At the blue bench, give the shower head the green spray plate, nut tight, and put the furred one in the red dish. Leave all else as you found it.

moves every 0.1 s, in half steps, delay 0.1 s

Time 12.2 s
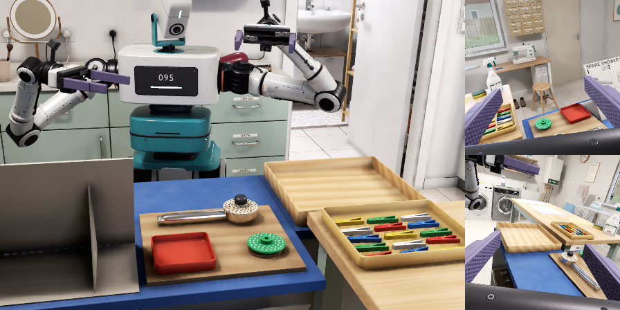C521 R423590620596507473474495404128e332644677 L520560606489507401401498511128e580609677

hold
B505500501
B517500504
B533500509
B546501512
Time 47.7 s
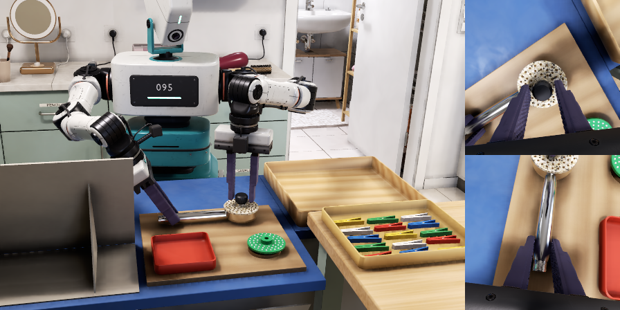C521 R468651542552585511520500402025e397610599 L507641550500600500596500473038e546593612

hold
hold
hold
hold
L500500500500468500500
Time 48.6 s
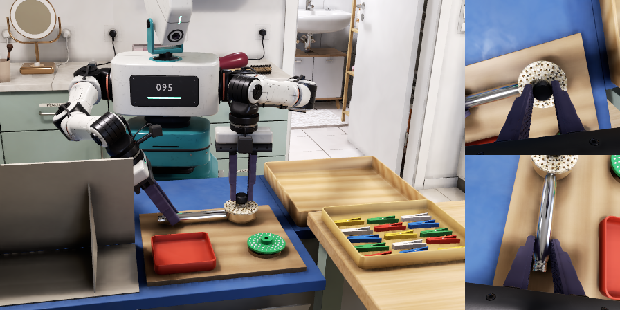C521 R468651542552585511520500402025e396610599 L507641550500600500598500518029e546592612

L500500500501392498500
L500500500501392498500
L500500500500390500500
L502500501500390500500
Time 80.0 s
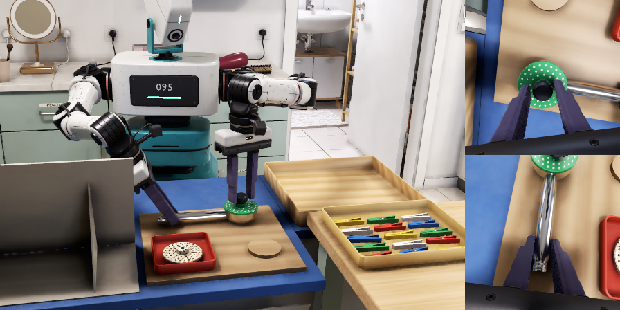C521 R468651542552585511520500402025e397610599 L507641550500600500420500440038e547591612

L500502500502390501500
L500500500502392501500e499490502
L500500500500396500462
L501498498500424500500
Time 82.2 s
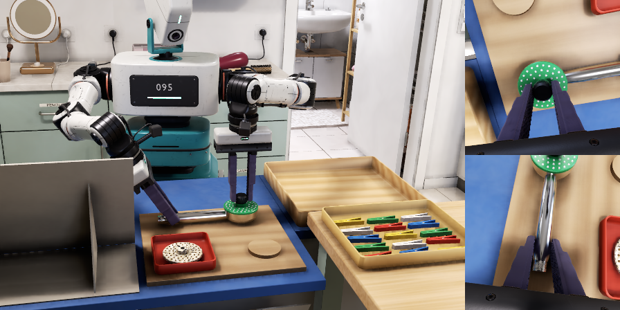C521 R468651542552585511520500402025e397610599 L507642550501600500400501494028e546591612

L500502500501608503500
L500502500501610503500
L500502500501610503500
L502502501501608503500
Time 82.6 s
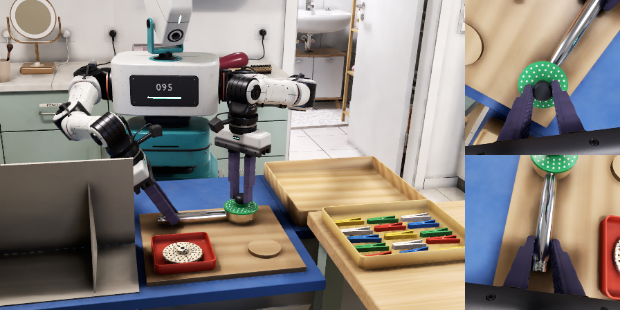C521 R468651542552585511520500402025e397610599 L507642550501600500428501569028e546591612

L502502501502608501500
L502502501502610501500
L502502501502610501500
L502502501500608500500
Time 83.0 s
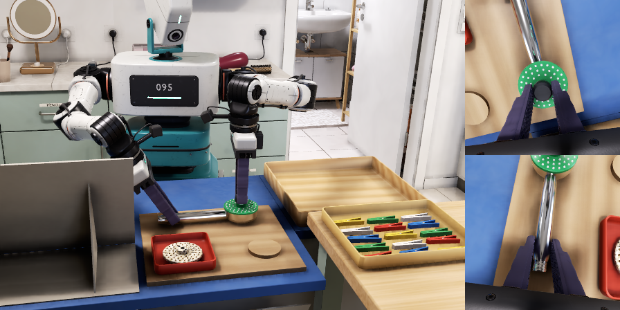C521 R468651542552585511520500402025e397609599 L507642550500600500502500600028e547592612

L501502498501608498500
L501502498501610498500
R498504499 L500502500500610500500
L500502500500610500500
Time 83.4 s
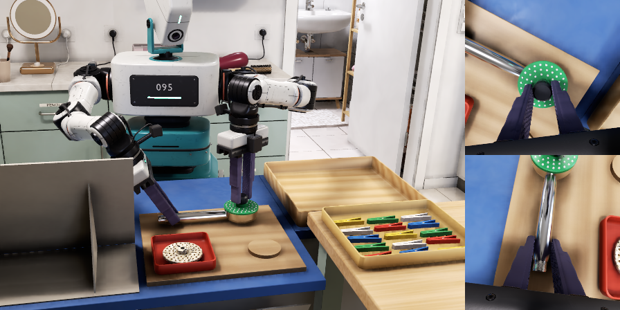C521 R468651542552585511520500402025e397610599 L507642550500600500575500566028e546593612

L500502500501610498500
L500502500501608498500
L500502500500602500510
L500502500500576500500
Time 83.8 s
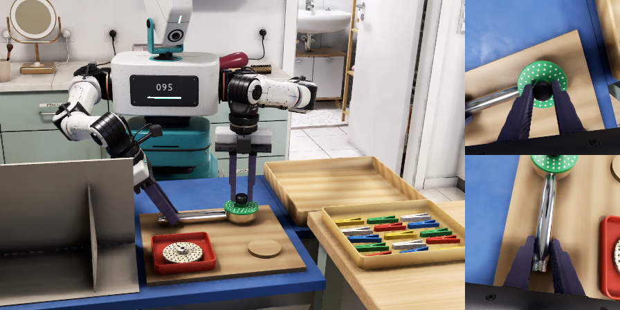C521 R468651542552585511520500402025e396610599 L507642550500600500599500490028e547593612

L500502500501544498500
L500502500501520498500
L501500498500500500500
L501500498500464500500
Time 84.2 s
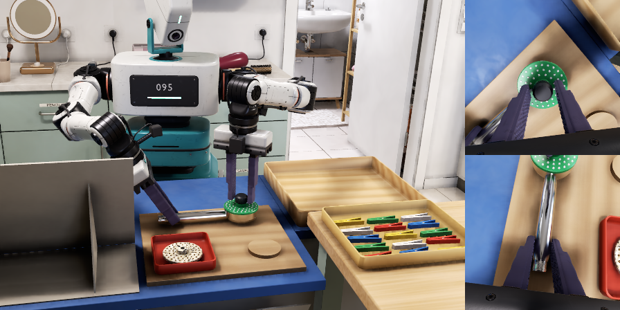C521 R468651542552585511520500402025e396610599 L507642551501600500592499461038e546593612

L498500499500430500500
L498500499500408500500e501492503
L500500500500396500500
L500500500499392502500
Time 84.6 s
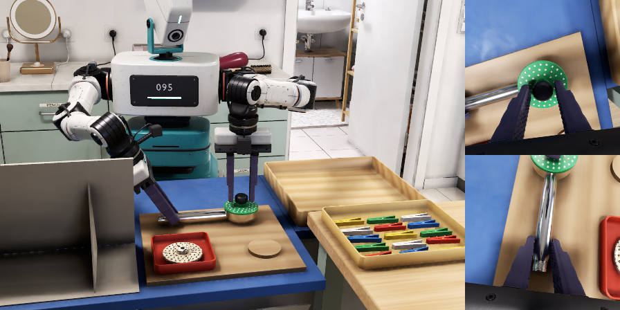C521 R468651542552585511520500402025e396610599 L507642550501600500599499516038e546592612

L500500500499392502500
L501500498500390500500
L501500498500390500500
L498500499500392500500
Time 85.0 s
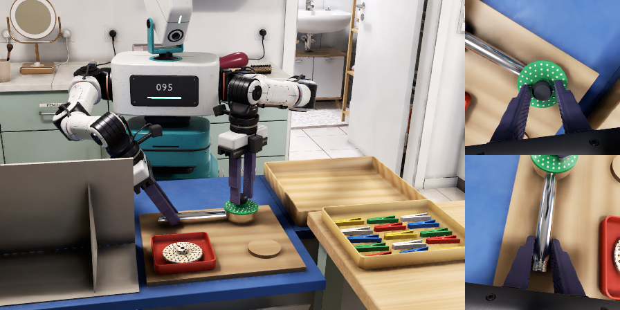C521 R468651542552585511520500402025e396610599 L507642550500600500555500584038e546592612

L500500500500392500500
L500500500500390500500
L500500500500390500500
L500500500500392500500
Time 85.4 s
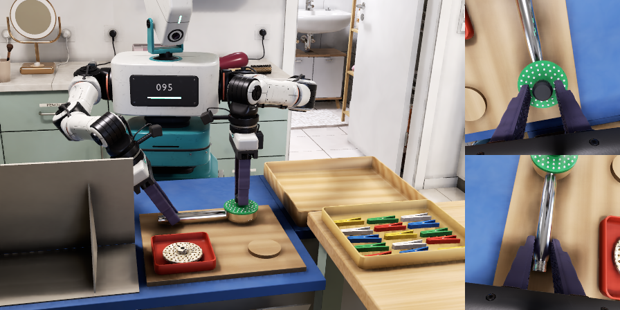C521 R468651542552585511520500402025e396610599 L507642550500600500475500597038e546592612

L500500500500392500500
L500500500500390500500
L501502498500390500500
L501502498500392500500
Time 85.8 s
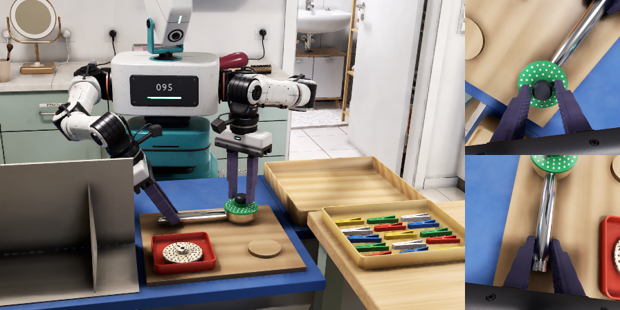C521 R468651542552585511520500402025e396610599 L507642551500600500412500547038e546592612

L500500500500392500500e503490504
L500500500500390500500
L498500499500390500500
L498500499500392500500
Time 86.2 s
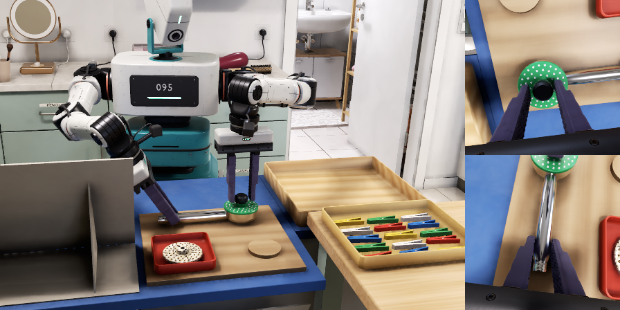C521 R468651542552585511520500402025e396610599 L507642550500600500406500467038e547591613

L500500500500392500500
L500500500500390500500
L500500500501390498500
L500500500501392498500
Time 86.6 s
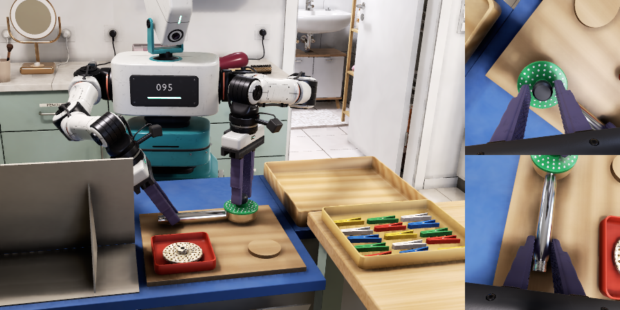C521 R468651542552585511520500402025e396610599 L507642550500600500461500408038e547590613

L500502500500398500462
L500502500500424500500
L501500498500456500500
L498500499500482500500
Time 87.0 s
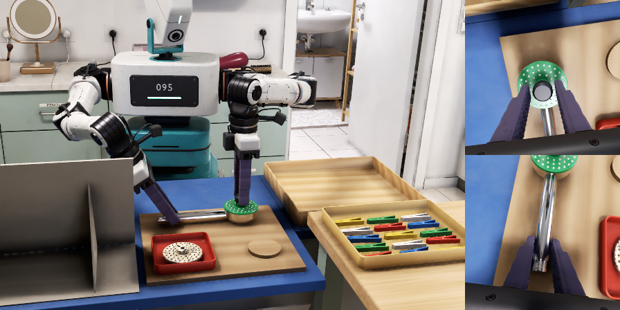C521 R468651542552585511520500402025e396610599 L507642550500600500525500403032e547590613

L500500500
L500500500500500500500
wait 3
L500500500500534500500
L500500500500572500500
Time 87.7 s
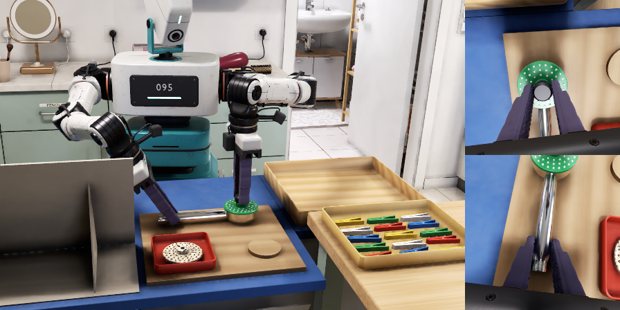C521 R468651542552585511520500402025e396610599 L507642550500600500529500404029e547590613

L500500500500594500500
L500500500500604500500
L500500500502608501500
L500500500502610501500
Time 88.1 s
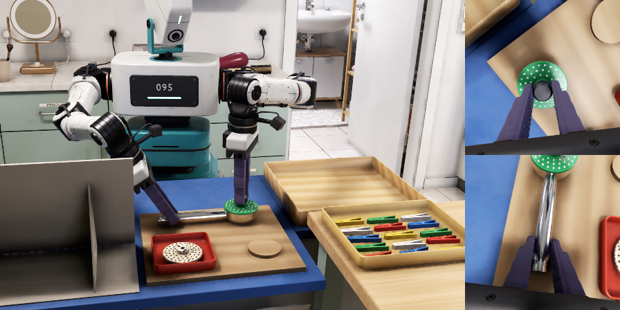C521 R468651542552585511520500402025e396610599 L507642550501600500465500406029e547590612

L500500500499610502500
L500500500499608502500
L500500500502608501500
L500500500502610501500
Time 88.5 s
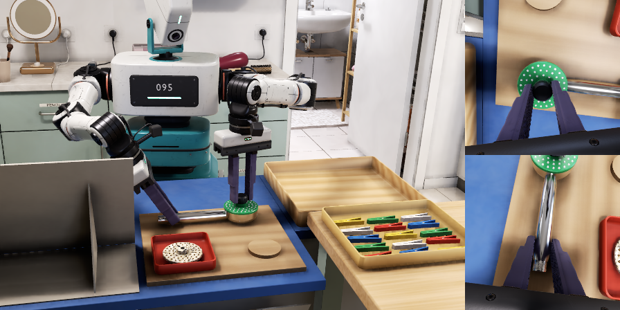C521 R468651542552585511521500402025e396610599 L507642550501600500407500463029e546591612

L500500500499610502500
L500500500499608502500
L500500500502608501500
L500500500502610501500
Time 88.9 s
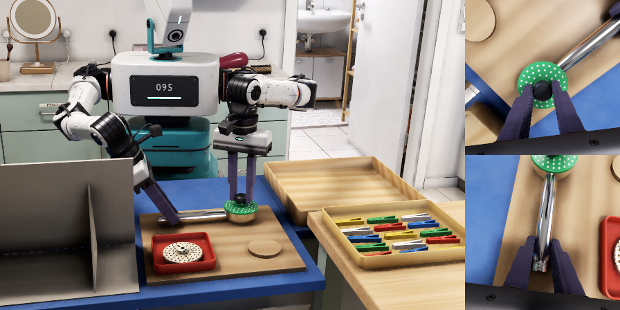C521 R468651542552585511520500402025e397610599 L507642550501600499410501543029e547592612

L500500500502610501500
L500500500502610501500
L500500500502608501500
L500500500502608501500
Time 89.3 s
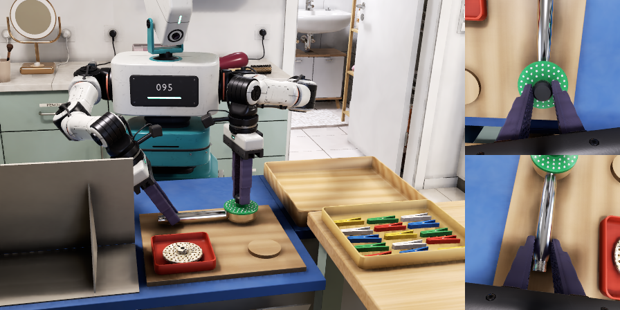C521 R468651542552585511520500402025e397610599 L507642550501600499472501596029e546592612

L500500500502610501500
L500500500502610501500
L500500500502610501500
L500500500502608501500
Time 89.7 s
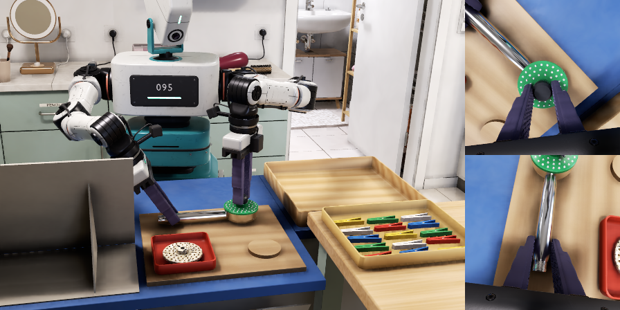C521 R468651542552585511520500402025e397610599 L507642550500600499551500586029e547593612

L500500500500608500500
L500500500500610500500
L500500500500610500500
L500500500500604500510
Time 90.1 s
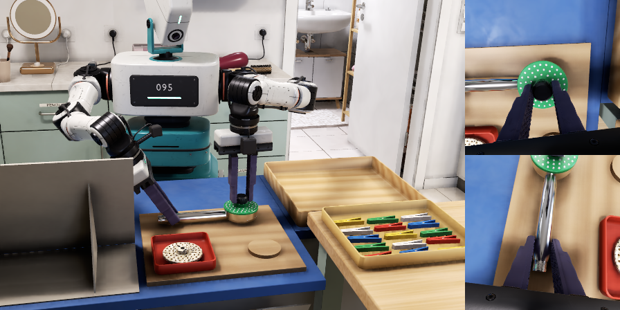C521 R468651542552585511520500402025e396610599 L507642550500600500598500520029e546593612

L500500500500576500509
L500500500500544500500
L500500500500518500500
L500500500500498500500
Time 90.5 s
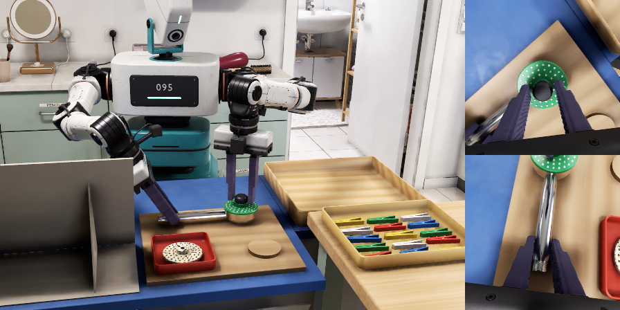C521 R468651542552585511520500402025e396610599 L507642550500600500593500463039e546593612

L500502500500466500500e500492500
L500502500500432500500
L501500498500408500500
L501500498500396500500
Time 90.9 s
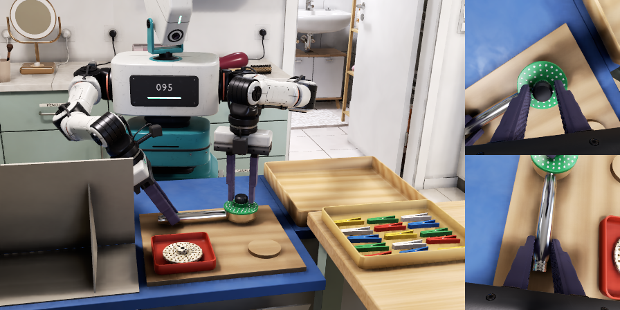C521 R468651542552585511520500402025e396610599 L507642551500600500599500487038e547592612

L498500499500392500500
L498500499500390500500
L500500500500390500500
L500500500500392500500
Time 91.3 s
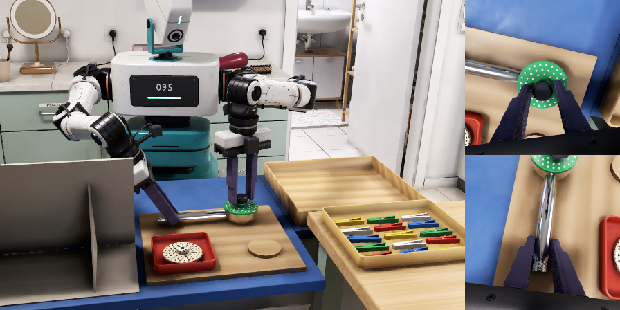C521 R468651542552585511520500402025e396610599 L507642550500600500578500563038e546592612

L500500500500392500500
L500500500500390500500
L500500500500390500500
L500502500500392500500
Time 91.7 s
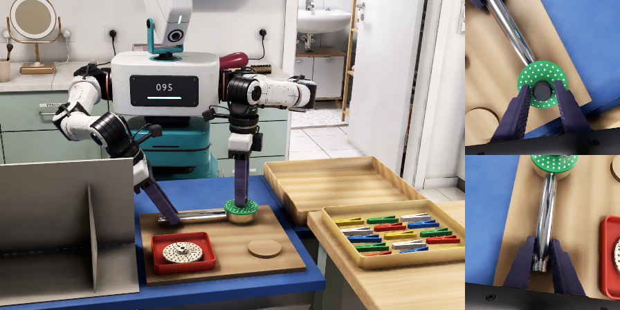C521 R468651542552585511520500402025e396610599 L507642550500600500506500600038e546592612

L500502500500392500500
L500500500500390500500
L501500498500390500500
L501500498500392500500e503492504
